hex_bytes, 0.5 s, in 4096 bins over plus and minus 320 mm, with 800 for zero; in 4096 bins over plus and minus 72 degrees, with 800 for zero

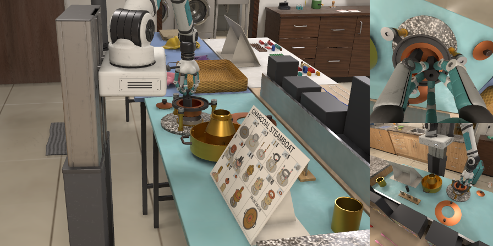R 22 693 1992, 0 100 0, 44 0 90, 27, tips 0 -22 146, 20 -7 146, 13 17 146, -13 17 147, -21 -7 146. Base. Camera 847, 1 39 92, 100 -2 0

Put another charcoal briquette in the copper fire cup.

806802813800800800EC08008008008007F78008078057FC7FA806801800800800800800800
